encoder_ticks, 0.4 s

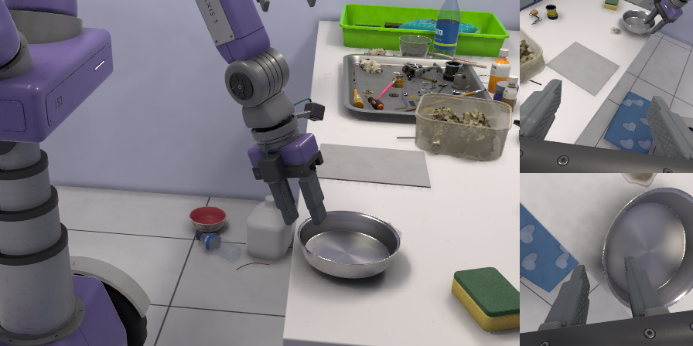R joints -11 61 -29 95 32 7 83, 564 -225 53, 35 -5 -94, 83 -44 33, 41. L joints 31 33 -7 93 51 66 45, 495 299 264, 39 -76 -52, -90 -43 -5, 94. Torso joints 247. Camera 576 -1109 551, -8 89 -44, 99 11 3
1922,2739,1715,3129,2410,2123,2992,41,2403,2426,1971,3105,2630,2800,2564,94,247

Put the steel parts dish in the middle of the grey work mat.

1944,2779,1727,3088,2414,2120,2990,41,2403,2426,1971,3105,2630,2800,2564,94,247
